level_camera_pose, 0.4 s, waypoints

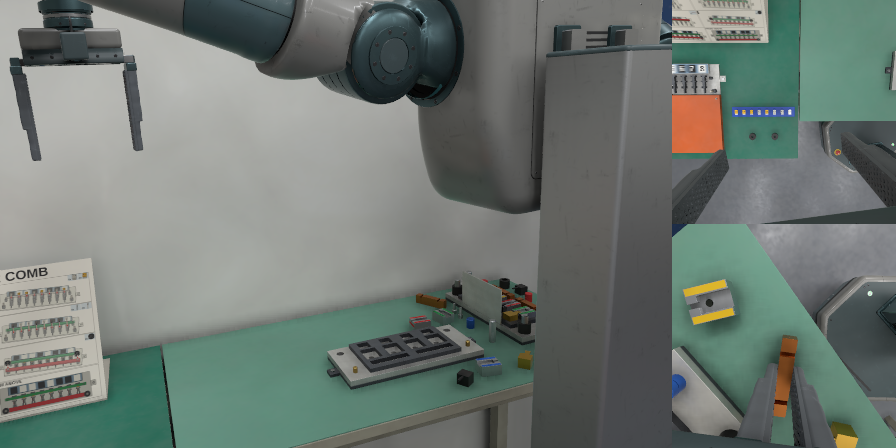R 472 583 1114, 0 100 0, -41 0 -91, 16. L -372 73 822, 0 100 0, 88 0 48, 128. Base. Camera 608, -1 25 97, 100 5 0
R618646529500600500459500409016 L407518456500600500588500548128 B500500500

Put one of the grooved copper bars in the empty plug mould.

R609636528500600500469500405000 B500501500
